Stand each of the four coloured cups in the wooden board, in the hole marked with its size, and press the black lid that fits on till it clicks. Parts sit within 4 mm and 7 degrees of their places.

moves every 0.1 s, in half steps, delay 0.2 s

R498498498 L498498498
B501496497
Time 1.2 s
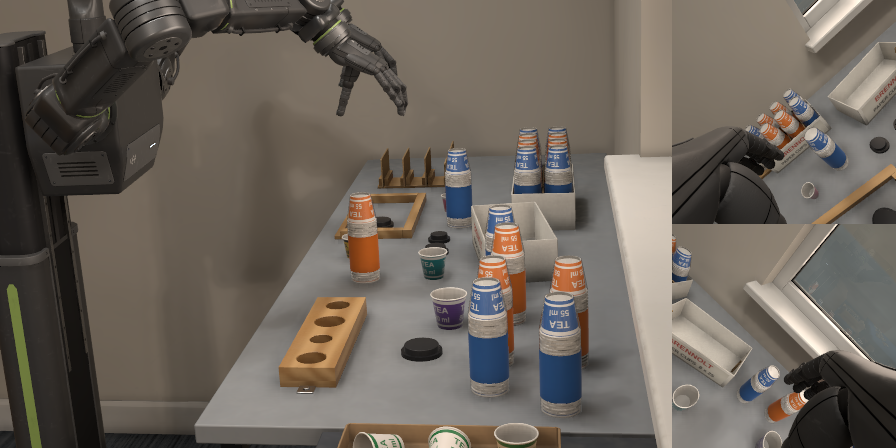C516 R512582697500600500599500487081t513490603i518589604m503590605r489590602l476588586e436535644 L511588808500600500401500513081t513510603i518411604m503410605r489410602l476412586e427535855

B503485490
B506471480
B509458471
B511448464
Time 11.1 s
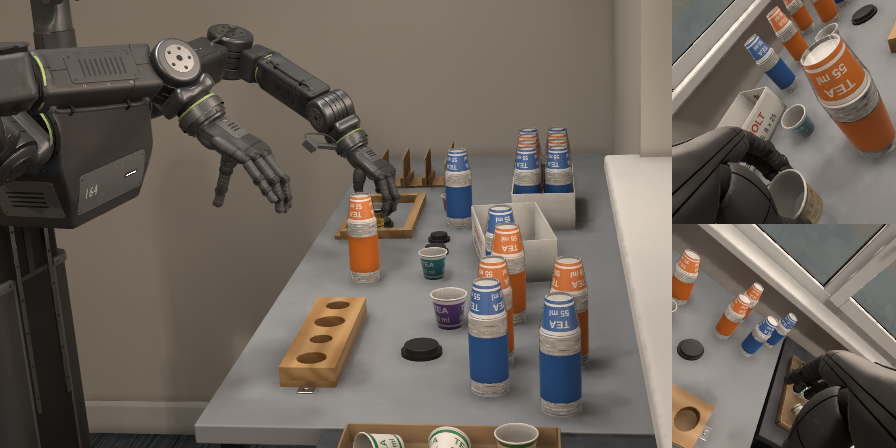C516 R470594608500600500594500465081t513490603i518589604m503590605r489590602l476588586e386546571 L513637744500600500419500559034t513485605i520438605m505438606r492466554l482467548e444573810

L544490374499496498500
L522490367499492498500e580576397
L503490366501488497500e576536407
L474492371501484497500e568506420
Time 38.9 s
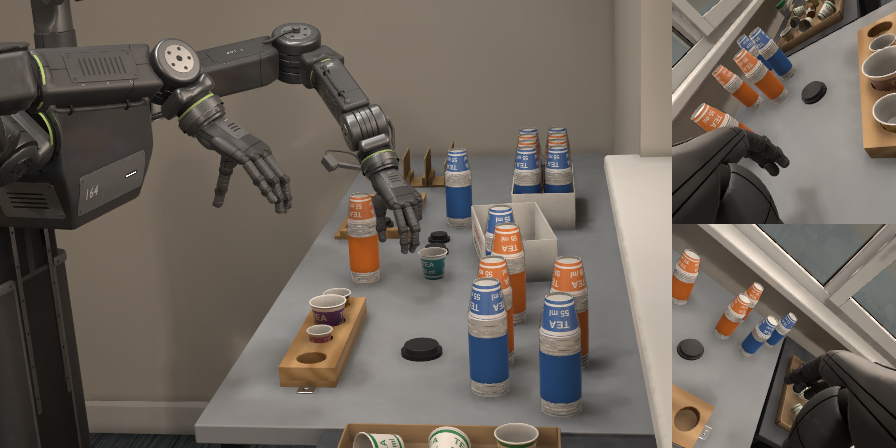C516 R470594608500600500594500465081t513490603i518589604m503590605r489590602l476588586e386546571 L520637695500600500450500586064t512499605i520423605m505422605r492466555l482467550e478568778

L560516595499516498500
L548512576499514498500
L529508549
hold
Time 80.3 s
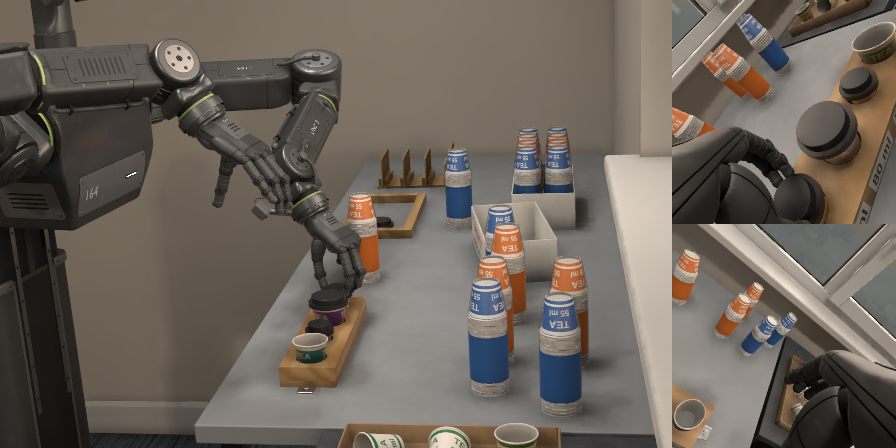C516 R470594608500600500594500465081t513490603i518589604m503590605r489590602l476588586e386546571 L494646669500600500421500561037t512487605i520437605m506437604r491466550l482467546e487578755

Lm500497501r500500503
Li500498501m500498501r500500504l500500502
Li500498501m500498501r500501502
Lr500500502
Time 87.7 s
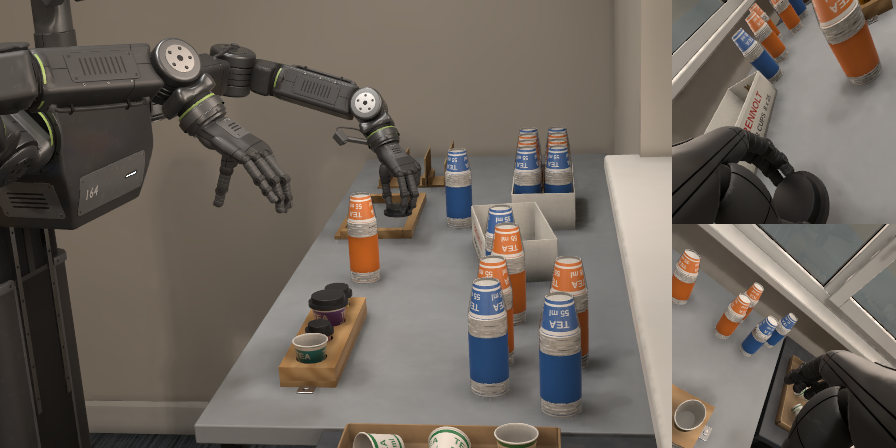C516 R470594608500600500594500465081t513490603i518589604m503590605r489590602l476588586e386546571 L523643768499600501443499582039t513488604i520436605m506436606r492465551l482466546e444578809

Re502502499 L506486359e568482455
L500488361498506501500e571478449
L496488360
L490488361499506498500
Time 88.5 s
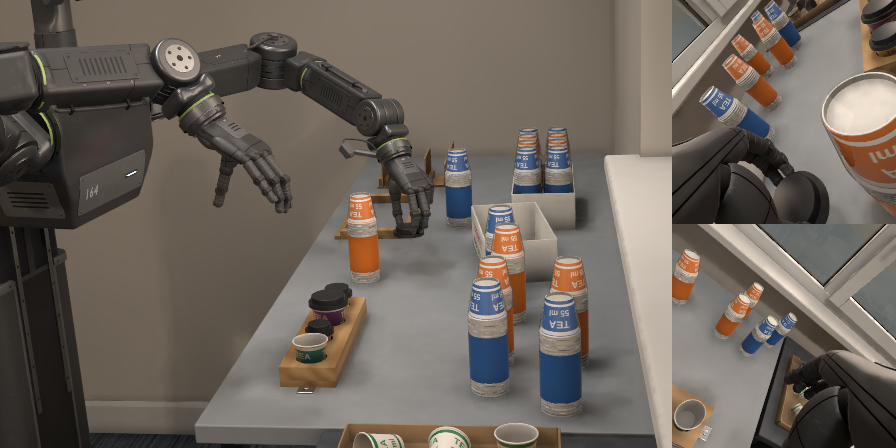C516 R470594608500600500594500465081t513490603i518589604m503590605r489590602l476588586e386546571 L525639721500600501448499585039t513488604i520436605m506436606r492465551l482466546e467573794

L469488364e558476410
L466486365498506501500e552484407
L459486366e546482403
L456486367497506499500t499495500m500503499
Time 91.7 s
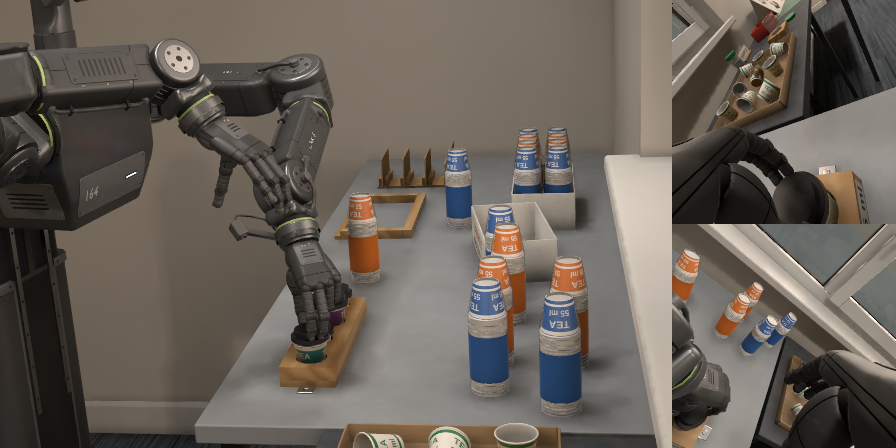C516 R470594607500600500594500465081t513490603i518589604m503590605r489590602l476588586e386546571 L485643617500600500461500592039t512488604i520436605m506436605r492465551l482466546e483574710

L497524503
L498530505
L500528504
L500528504e497512493
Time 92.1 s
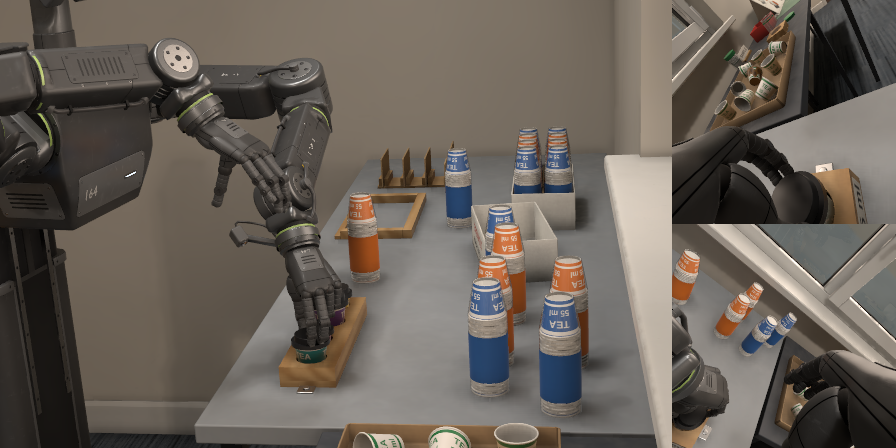C516 R469593608500600500594500465081t513490603i518589604m503590605r489590602l476588586e386546571 L485645617500600500461501592039t512488604i520436605m505436604r492465551l482466546e483576710

Le497510493
hold
hold
hold
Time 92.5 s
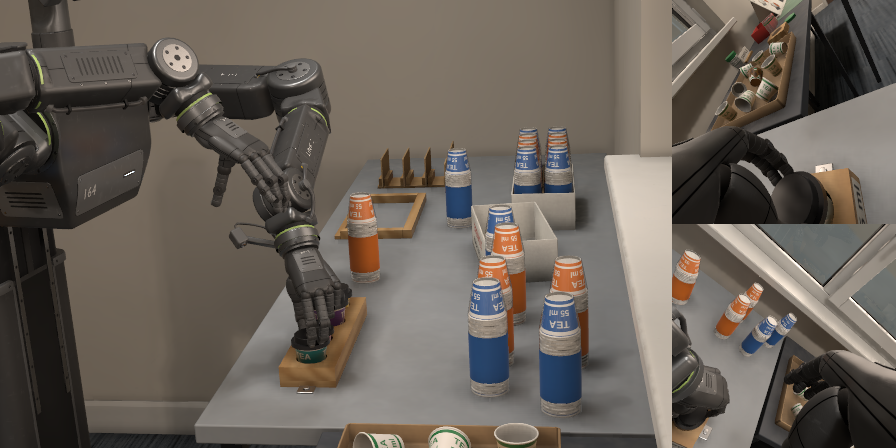C516 R469593608500600500594500465081t513490603i518589604m503590605r489590602l476588586e386546571 L485645617501600499461501592040t512489604i519436605m505436604r492465551l482466546e483576709

L500514504
L500502504t501496500m500502501
L500498504t500499500i500501500m500501500
Lt500501500i500499500m500499500
L498498505t500501500
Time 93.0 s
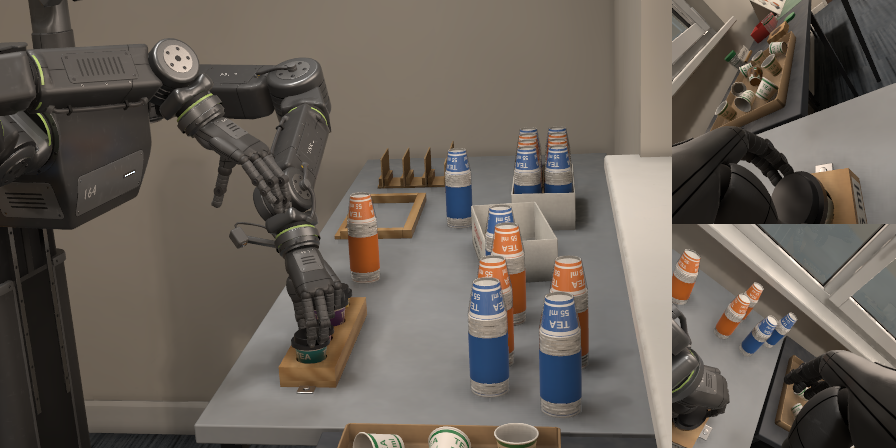C516 R469594608500600500594500465081t513490603i518589604m503590605r489590602l476588586e386546571 L485645617501600499461501592040t512489604i520436605m505436604r492465551l482466546e483575709

Lt500502500i500497500m500498500
Lt500503500i500497500m500497500
Lt500504500i500496500m500496500
Lt500502500i500495500m500496500r500500501l500500501
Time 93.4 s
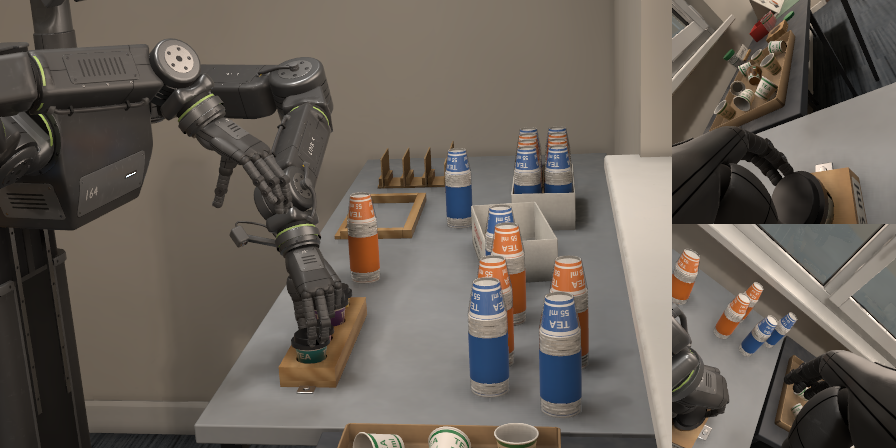C516 R470594607500600500594500465081t513490603i518589604m503590605r489590602l476588586e386546571 L485645617500600500461500592042t512490604i520435605m505435604r492465551l482466546e483575710

Lm500496501r500500502
Li500497500m500497501r500500502l500500501
Lm500498501l500500501
Lr500500502l500500501
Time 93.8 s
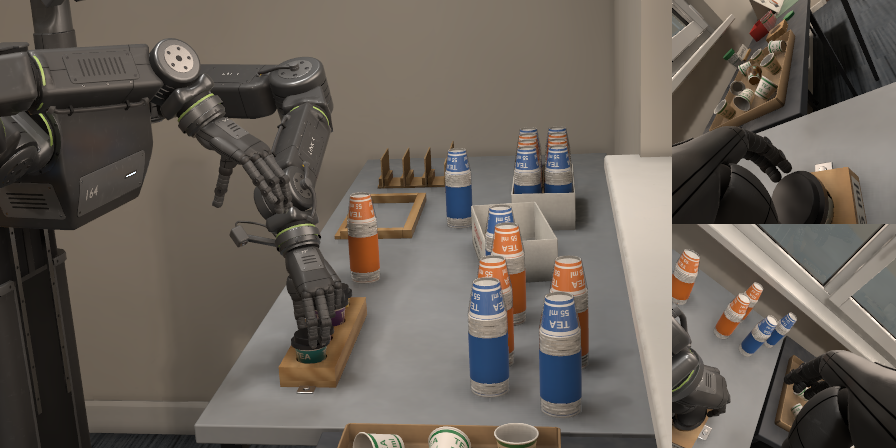C516 R470594607500600500594500465081t513490603i518589604m503590605r489590602l476588586e386546571 L485645617500600500461500592051t512493604i520429605m505430604r492465552l482466547e483575710

Lt500500501l500500501
Ll500500501
L499494503r500500501
L499478503l501500501
L498456507t500503500i500497501m500497501
L493436522t500506499i500494500m500494500r500501501e507456523
L490422540t500505500i500495500e511446539
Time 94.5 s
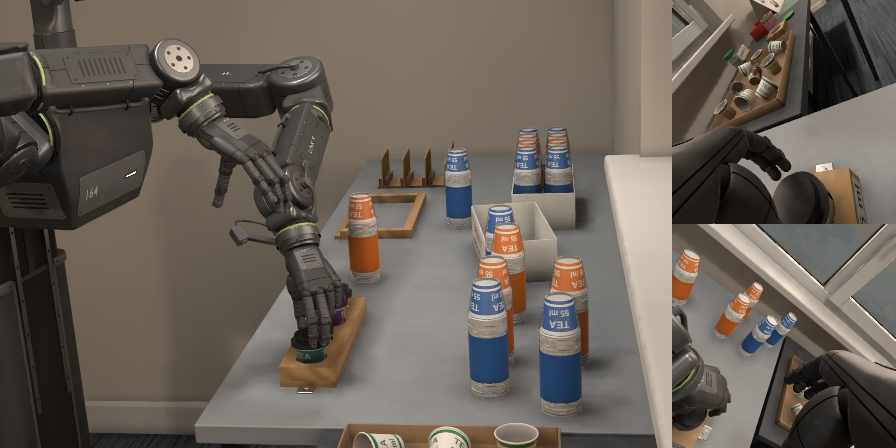C516 R470594607500600500594500465081t513490603i518589604m503590605r489590602l476588586e386546571 L485644617500600500461500592052t512493605i520428605m505428605r492465554l481466548e483574710

L486420563l500501501e514442559
L481422580e514444576
L478428594e512448587
L476436601e509452595
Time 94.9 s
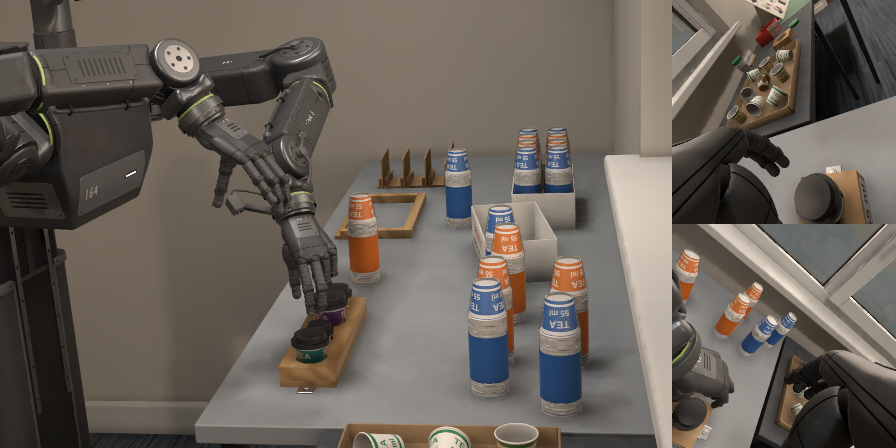C516 R469594607500600500594500465081t513490603i518589604m503590605r489590602l476588586e386546571 L484632623500600500461500592063t512499605i520423605m506423605r492466555l482467549e485566716

L475444604e504458599
L475454602e498462597
L477466592
L480478576
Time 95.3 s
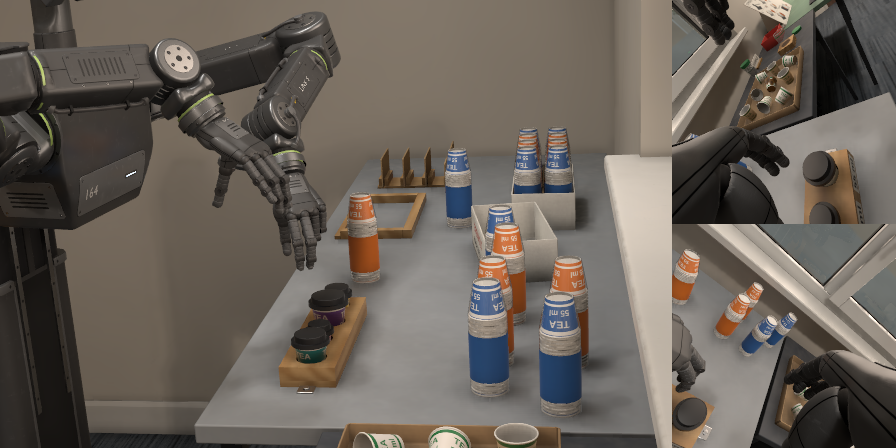C516 R470594607500600500594500465081t513490603i518589604m503590605r489590602l476588586e386546571 L480621638501600499461501592063t512499605i520423605m506422605r492466555l482467550e486558732

L486490548
L492496524
hold
hold
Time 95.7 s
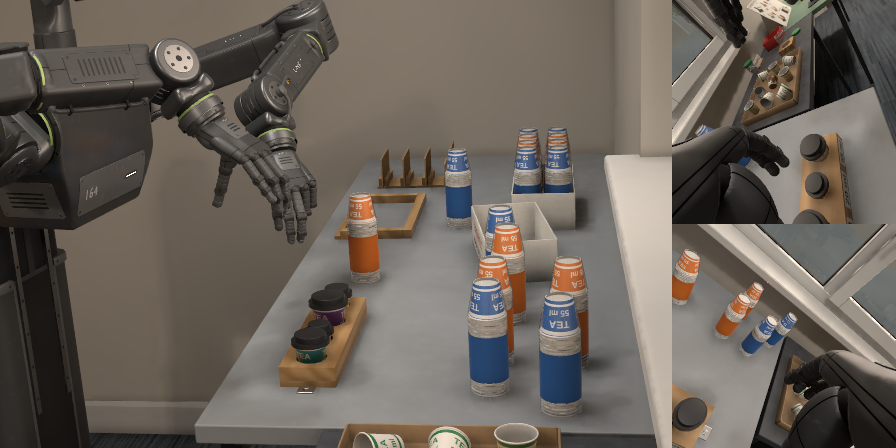C516 R469594608500600500594500465081t513490603i518589604m503590605r489590602l476588586e386546571 L477616651500600499461501592063t512499605i520423605m506422605r492466555l482467550e486554745

hold
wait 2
L499500503
L500500504
hold
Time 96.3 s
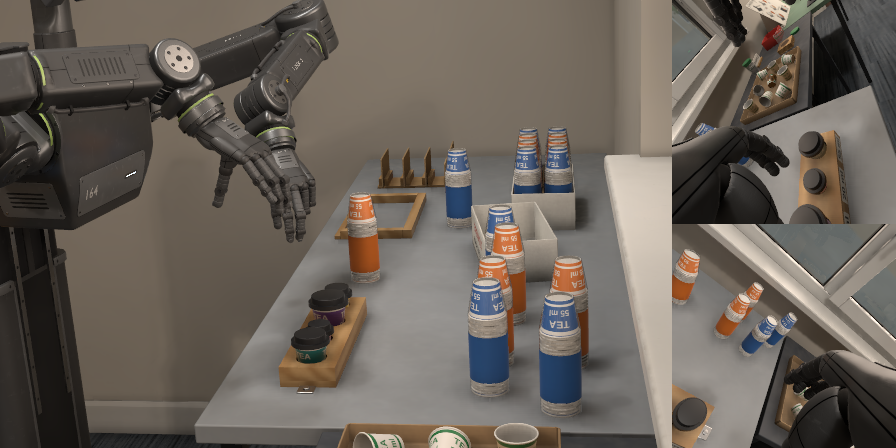C516 R470594608500600500594500465081t513490603i518589604m503590605r489590602l476588586e386546571 L477616652500600500461500592063t512499605i520423605m506422605r492466555l482467550e485554745

hold
hold
hold
hold
hold
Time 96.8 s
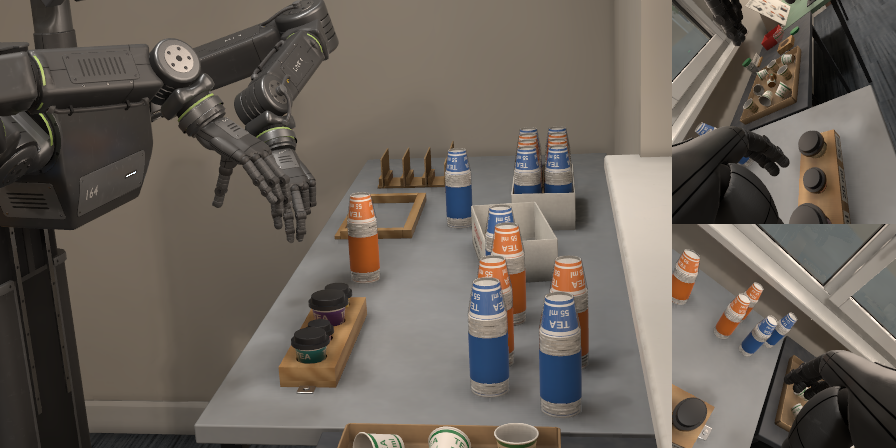C516 R470594608500600500594500465081t513490603i518589604m503590605r489590602l476588586e386546571 L477617653500600500461500592063t512499605i520423605m506422605r492466555l482467550e485554746

hold
hold
hold
hold
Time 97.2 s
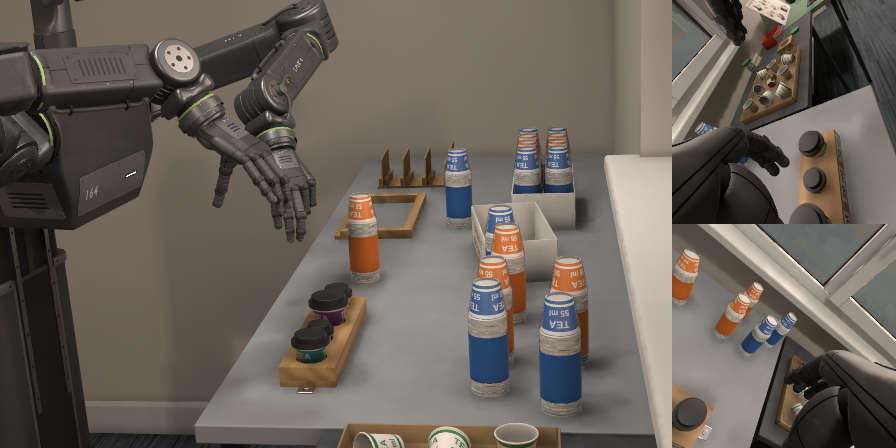C516 R470594607500600500594500465081t513490603i518589604m503590605r489590602l476588586e386546571 L477617653500600500461500592063t512499605i520423605m506422605r492466555l482467550e485554746

hold
hold
hold
hold
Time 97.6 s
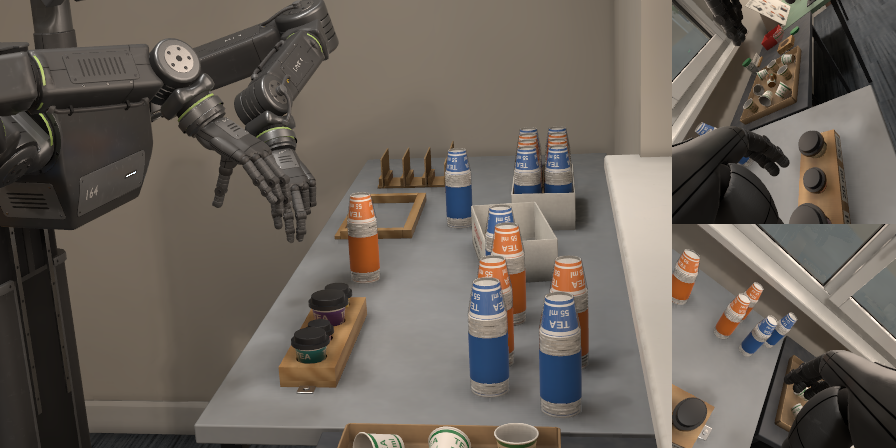C516 R470594607500600500594500465081t513490603i518589604m503590605r489590602l476588586e386546571 L477617653500600500461500592063t512499605i520423605m506422605r492466555l482467550e485554746

done
